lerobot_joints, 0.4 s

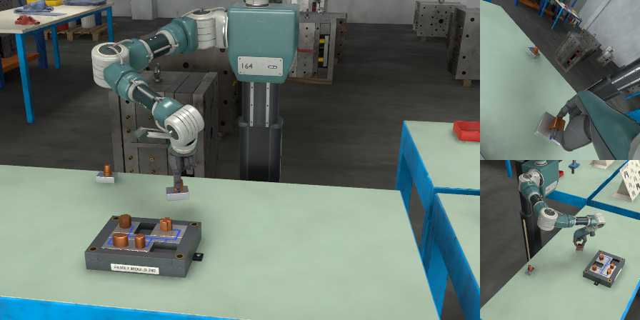R joints 79 36 -99 90 103 -105 -142, 436 -152 102, -1 0 -100, -94 -33 1, 8, tips 16 32 124, 16 64 125, 7 45 62, -10 43 56, -22 41 51. Torso joints 745. Base. Camera 1720 230 698, -92 -15 -37, -17 99 1
{"j1.pos": 78.9, "j2.pos": 35.5, "j3.pos": -99.4, "j4.pos": 90.4, "j5.pos": 102.7, "j6.pos": -104.5, "j7.pos": -142.5, "grip.pos": 8, "thumb_x.pos": 15.5, "thumb_y.pos": 31.8, "thumb_z.pos": 124.0, "index_x.pos": 15.8, "index_y.pos": 63.7, "index_z.pos": 125.4, "middle_x.pos": 6.6, "middle_y.pos": 45.0, "middle_z.pos": 62.3, "ring_x.pos": -10.0, "ring_y.pos": 43.2, "ring_z.pos": 55.7, "little_x.pos": -21.7, "little_y.pos": 41.2, "little_z.pos": 51.1, "t1.pos": 745.3, "forward.pos": 0.0, "left.pos": 0.0, "turn_left.pos": 0.0}

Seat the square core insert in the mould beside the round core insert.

{"j1.pos": 81.2, "j2.pos": 36.8, "j3.pos": -96.4, "j4.pos": 80.8, "j5.pos": 115.3, "j6.pos": -101.5, "j7.pos": -128.6, "grip.pos": 0, "thumb_x.pos": 20.5, "thumb_y.pos": 70.7, "thumb_z.pos": 103.5, "index_x.pos": 23.8, "index_y.pos": 23.3, "index_z.pos": 102.8, "middle_x.pos": 6.6, "middle_y.pos": 45.0, "middle_z.pos": 62.3, "ring_x.pos": -10.1, "ring_y.pos": 43.5, "ring_z.pos": 55.4, "little_x.pos": -21.1, "little_y.pos": 40.8, "little_z.pos": 51.7, "t1.pos": 746.2, "forward.pos": -0.2, "left.pos": 0.0, "turn_left.pos": 0.0}
